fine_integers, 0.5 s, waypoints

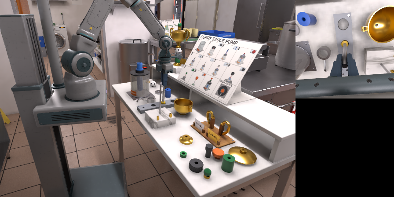R 491 77 145, 0 0 -100, 23 -97 0, 11. Base. Camera 211 -935 527, 17 90 -41, 98 -18 0
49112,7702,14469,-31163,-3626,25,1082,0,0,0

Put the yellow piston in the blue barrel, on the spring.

47512,10902,25298,-31170,-3633,29,0,-6,1,3
